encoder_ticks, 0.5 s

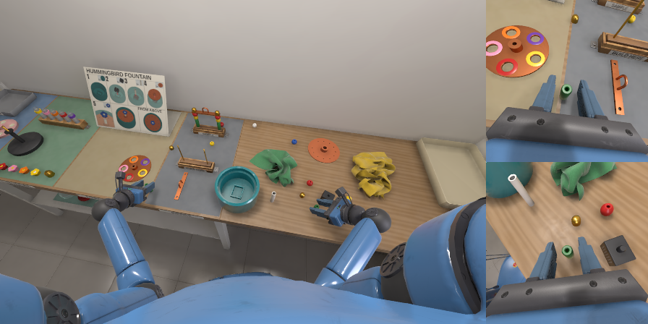R joints 50 -12 108 44 -94 94, 381 -335 54, 54 44 -72, 64 -77 0, 40. L joints 32 1 92 40 -62 122, 552 359 55, 73 -22 -64, -28 -96 0, 40. Torso joints 776. Base. Camera 102 -7 830, 56 -6 -83, -11 -99 0
2621,1916,3277,2551,974,3123,40,2410,2059,3098,2507,1345,3442,40,776,0,0,2048

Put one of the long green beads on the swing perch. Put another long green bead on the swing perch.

2614,1915,3257,2550,993,3113,0,2406,2062,3074,2513,1364,3428,0,776,0,0,2048
